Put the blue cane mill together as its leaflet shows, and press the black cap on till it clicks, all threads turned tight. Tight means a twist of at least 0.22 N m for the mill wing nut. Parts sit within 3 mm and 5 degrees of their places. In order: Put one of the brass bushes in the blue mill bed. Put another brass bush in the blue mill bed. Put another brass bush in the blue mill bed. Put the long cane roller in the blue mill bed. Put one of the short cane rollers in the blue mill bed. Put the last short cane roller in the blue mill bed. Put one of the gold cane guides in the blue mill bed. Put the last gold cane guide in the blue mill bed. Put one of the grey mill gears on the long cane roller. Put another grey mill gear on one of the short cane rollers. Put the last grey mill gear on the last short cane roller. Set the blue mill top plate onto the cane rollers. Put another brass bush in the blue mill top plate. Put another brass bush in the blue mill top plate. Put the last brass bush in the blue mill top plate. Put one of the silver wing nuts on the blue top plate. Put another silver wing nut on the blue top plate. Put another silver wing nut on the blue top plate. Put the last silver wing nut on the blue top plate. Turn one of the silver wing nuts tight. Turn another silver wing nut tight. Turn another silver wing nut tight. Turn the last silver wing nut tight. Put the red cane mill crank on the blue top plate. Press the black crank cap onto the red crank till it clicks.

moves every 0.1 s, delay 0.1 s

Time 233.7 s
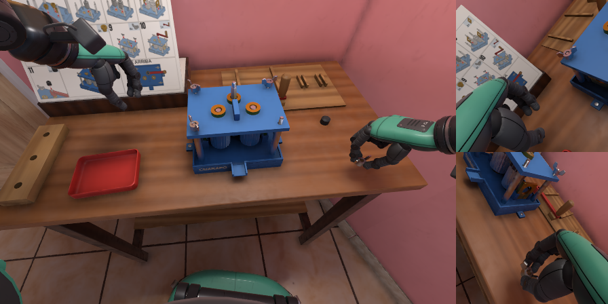C555 R571590309497600504440495580010t515532624i524557625m507557625r490540561l479539555e628532215 L446567333500600500472500404027t515474625i524432626m506432625r490459566l478461560e375526254 E506546

R461460510500513500500t501512497l500500498
R458463511500514500500r500501497l500501498
R456466511500515500500i499494498e491474548
R454470512500516500500l500501499e484470553
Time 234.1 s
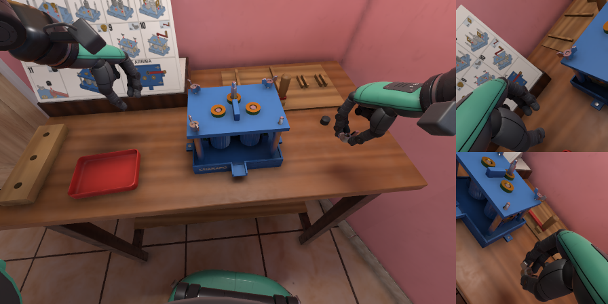C555 R558575312498600504454495588009t515533624i524558626m506557625r491540559l479539553e627524228 L446567333500600500472500404027t515474625i524432626m506432625r490459566l478461560e375526253 E506546

R452475512500516500500r499501499l500501499
R452481512500517500500
R455491511500517501500
R467504508500513501500r500501499l500501499
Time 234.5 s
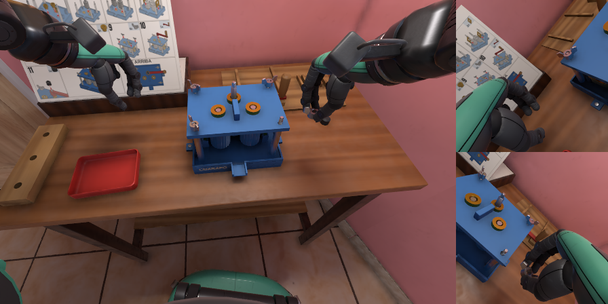C555 R537562318500600504477496597009t515533624i524557626m506557625r490541557l478541552e618511250 L446567333500600500472500404027t515474625i524432626m506432625r490459566l478461560e375526253 E506546

R481514505500508500500
R493512502500504500500
R498505500
hold
